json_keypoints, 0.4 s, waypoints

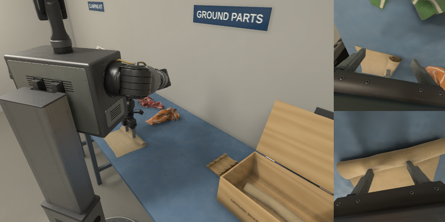R 415 6 39, 0 0 -100, -54 -84 0, 80. L 509 203 85, -22 -36 -91, 85 -53 0, 110. Base. Camera -505 -580 803, 82 30 -49, 34 -94 -1
{"right": {"points": [414.9, 6.2, 158.5, 441.8, 48.6, 38.6, 388.0, -35.8, 38.5]}, "left": {"points": [535.5, 245.4, 193.8, 563.8, 167.9, 85.1, 454.0, 237.3, 84.7]}, "base": [0.0, 0.0, 0.000]}

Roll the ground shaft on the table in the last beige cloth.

{"right": {"points": [418.6, 3.4, 169.4, 445.5, 45.6, 49.4, 391.7, -38.8, 49.4]}, "left": {"points": [536.3, 245.6, 193.4, 564.5, 168.0, 84.8, 454.7, 237.5, 84.4]}}
